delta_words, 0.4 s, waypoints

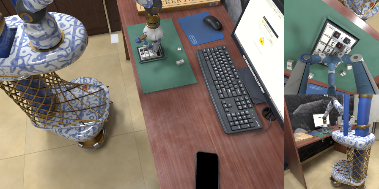R 17 889 809, 0 100 0, -21 0 98, 0, tips 0 -6 130, 6 3 130, -6 3 130. Base. Camera 1672, -4 85 52, 100 4 0

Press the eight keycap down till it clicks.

R left 1 down 6 near 1 cw 1 tipleft 1 open 14t500515490i479488482m521488482 B500500500
